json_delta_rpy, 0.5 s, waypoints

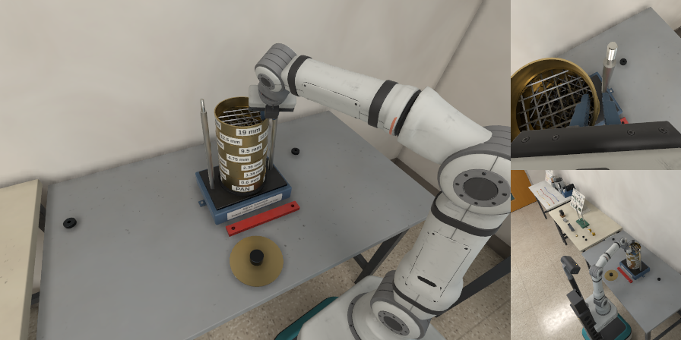R 575 44 1081, 47 -29 -83, -53 -85 0, 20. Base. Camera 68 422 1489, 59 -40 -70, -53 -85 3

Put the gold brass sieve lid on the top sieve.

{"arm": {"position": {"x": -5.3, "y": 3.3, "z": 14.6}, "rotation": {"roll": 0.0, "pitch": -0.1, "yaw": 0.0}, "grip": 0.27}}
